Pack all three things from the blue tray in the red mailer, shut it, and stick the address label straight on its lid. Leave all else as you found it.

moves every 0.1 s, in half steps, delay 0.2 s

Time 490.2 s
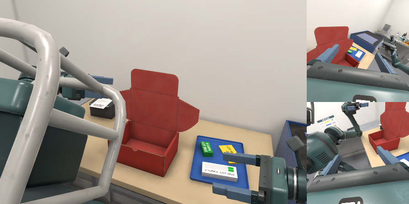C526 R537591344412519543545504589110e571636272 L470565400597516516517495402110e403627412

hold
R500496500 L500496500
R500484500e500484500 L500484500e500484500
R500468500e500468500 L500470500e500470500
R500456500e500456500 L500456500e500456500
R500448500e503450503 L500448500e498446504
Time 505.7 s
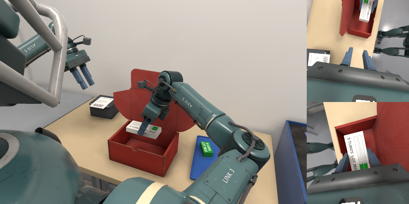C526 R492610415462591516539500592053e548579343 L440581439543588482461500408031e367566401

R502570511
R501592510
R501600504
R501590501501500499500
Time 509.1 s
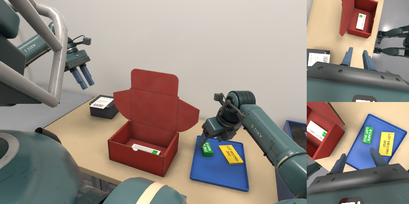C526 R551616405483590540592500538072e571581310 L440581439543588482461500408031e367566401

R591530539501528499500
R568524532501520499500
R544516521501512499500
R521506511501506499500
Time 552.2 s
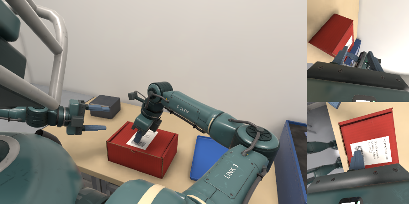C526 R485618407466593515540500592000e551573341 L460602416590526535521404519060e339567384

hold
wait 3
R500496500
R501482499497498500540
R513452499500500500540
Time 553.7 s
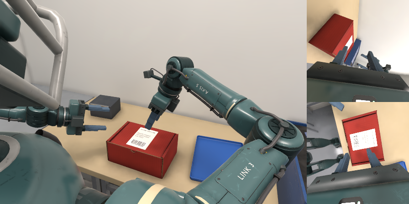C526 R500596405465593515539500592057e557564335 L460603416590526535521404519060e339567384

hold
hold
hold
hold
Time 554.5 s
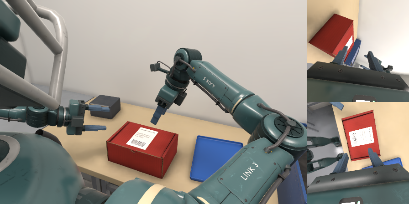C526 R503592404465593515539500592060e557562333 L460603416590526535521404519060e339567384

hold
hold
hold
hold
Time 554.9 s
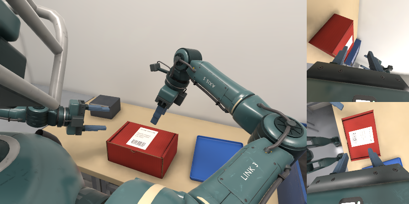C526 R503592404465593515539500592060e557562333 L460603416590526535521404519060e339567384

done
